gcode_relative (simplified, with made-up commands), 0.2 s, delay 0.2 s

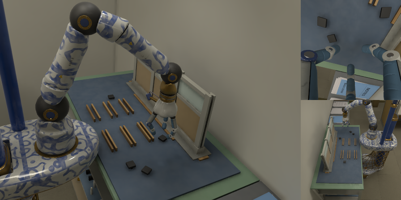R 434 -148 172, -1 1 -100, 98 -20 -1, 51, tips 0 -33 146, 29 17 147, -29 16 147. Base. Camera -46 -853 818, 43 74 -51, 89 -46 9

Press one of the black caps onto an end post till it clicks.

G91 G1 X-24.4 Y-11.4 Z-30.5 A0.0 B-0.1 C-1.1 S51.3
